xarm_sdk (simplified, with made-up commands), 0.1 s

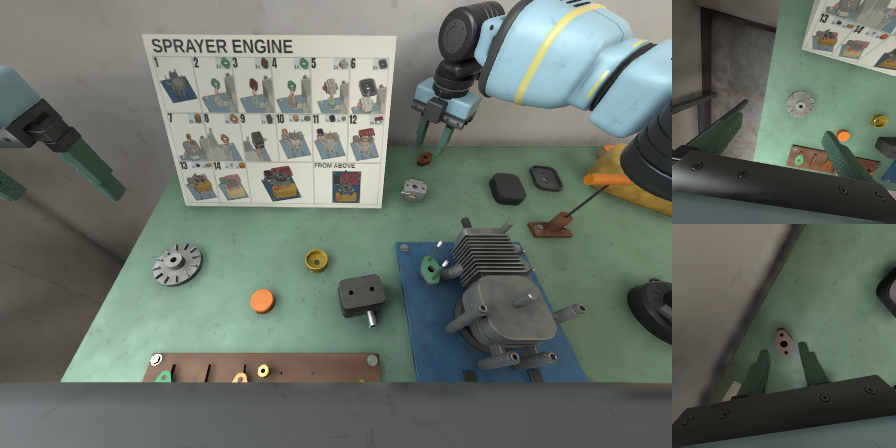R 679 -209 46, -1 0 -100, -70 -71 0, 40. L 413 320 185, 0 0 -100, 0 -100 0, 110. Base. Head 0 54. Camera 213 0 396, 58 0 -81, 0 -100 0
right.set_servo_cartesian([678.8, -209.0, 45.8, 179.8, 0.2, -44.4])
right.set_gripper_position(306)
left.set_servo_cartesian([413.3, 319.8, 185.5, 180.0, -0.1, 0.0])
left.set_gripper_position(850)
base.move(0.0, 0.0, 0.0)
head.move(0.0, 54.5)

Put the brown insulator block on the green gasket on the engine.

right.set_servo_cartesian([678.7, -210.0, 42.8, 179.9, 0.0, -44.4])
left.set_servo_cartesian([412.9, 319.8, 185.3, 180.0, -0.1, 0.0])
